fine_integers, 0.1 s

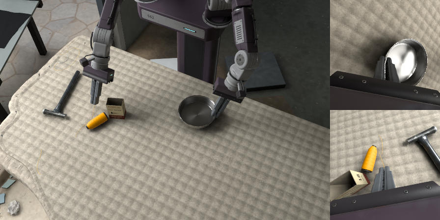R 696 -53 130, 53 2 -85, 3 -100 0, 2. L 519 390 113, 33 -22 -92, 28 -90 32, 5. Camera 1290 648 1229, -50 -32 -81, -49 87 -4
69563,-5265,12990,-30111,-423,-8571,184,51911,39047,11291,27863,4856,4232,518

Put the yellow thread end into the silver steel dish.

68379,-4911,17555,-29744,-1553,-8732,586,51851,39071,11194,27888,4830,4202,505
